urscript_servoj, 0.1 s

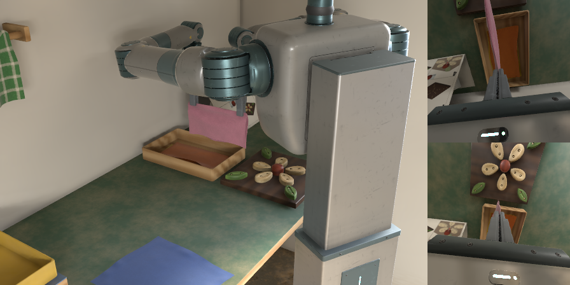R joints 86 23 -92 112 85 -88 59, 522 -39 219, 0 1 -100, -50 86 0, 2. L joints 82 17 -83 76 -99 92 -91, 695 65 219, 0 0 -100, -51 86 0, 2. Torso joints 810. Base. Camera -949 745 890, 82 -38 -43, -43 -90 -2
servoj([1.5008, 0.3962, -1.6095, 1.9468, 1.4775, -1.5284, 1.0250]) # right
rq_move(250) # right
servoj([1.4319, 0.3008, -1.4506, 1.3305, -1.7223, 1.6143, -1.5921]) # left
rq_move(250) # left
set_torso([0.810])
set_base([0.000, 0.000, 0.0000])

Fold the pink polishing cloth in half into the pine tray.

servoj([1.5015, 0.3930, -1.6103, 1.9447, 1.4787, -1.5308, 1.0271]) # right
rq_move(255) # right
servoj([1.4311, 0.3040, -1.4496, 1.3332, -1.7226, 1.6120, -1.5936]) # left
rq_move(255) # left
set_base([0.000, 0.000, -0.0169])
